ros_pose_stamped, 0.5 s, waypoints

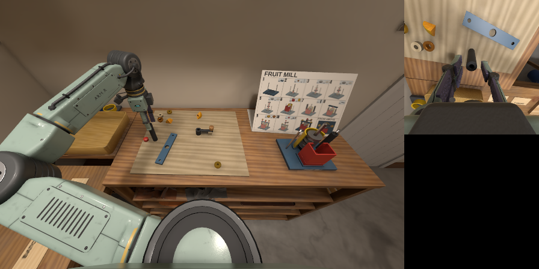R 666 236 927, 0 0 -100, -99 -16 0, 40. Base. Head 0 49. Camera 234 0 1338, 66 0 -75, 0 -100 0
pose: {position: {x: 0.6663, y: 0.2359, z: 0.9267}, orientation: {x: 0.761, y: -0.649, z: -0.002, w: 0.002}}
gripper: {position: 0.0404}
base: {forward: 0.0000, left: 0.0000, turn_left: 0.000}
head: {pan: 0.002, tilt: 0.848}

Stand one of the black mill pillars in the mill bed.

pose: {position: {x: 0.6662, y: 0.2370, z: 0.9113}, orientation: {x: 0.761, y: -0.649, z: -0.001, w: 0.001}}
gripper: {position: 0.0144}
base: {forward: -0.0001, left: 0.0000, turn_left: 0.000}
